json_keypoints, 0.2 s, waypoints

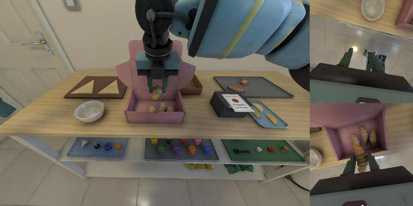R 539 0 166, 19 -1 -98, 0 -100 1, 34. L 365 314 233, 13 1 -99, 0 -100 -1, 50. Base. Head 1 41. Camera 236 2 367, 75 2 -66, 2 -100 0
{"right": {"points": [516.5, 0.4, 284.3, 538.7, 26.5, 166.2, 538.7, -27.2, 166.6]}, "left": {"points": [348.9, 312.7, 351.7, 364.9, 278.8, 232.5, 364.7, 348.5, 233.0]}, "base": [0.0, 0.0, 0.000], "head": [0.022, 0.721]}

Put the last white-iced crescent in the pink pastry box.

{"right": {"points": [545.0, 44.0, 260.8, 570.0, 69.5, 143.3, 569.9, 17.6, 143.6]}, "left": {"points": [348.9, 312.9, 351.7, 365.0, 278.8, 232.5, 364.8, 348.5, 233.0]}}
